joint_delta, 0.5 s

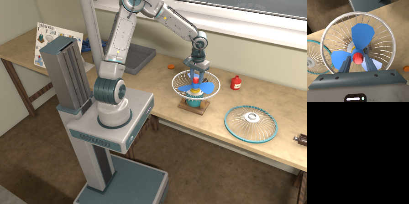R joints -94 39 -57 111 41 53 127, 349 363 954, -1 -1 -100, -94 35 0, 43. Torso joints 535. Base. Camera 584 -694 1753, -31 68 -66, 92 38 -5

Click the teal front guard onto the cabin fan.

R556479490425449568454515 B500500500
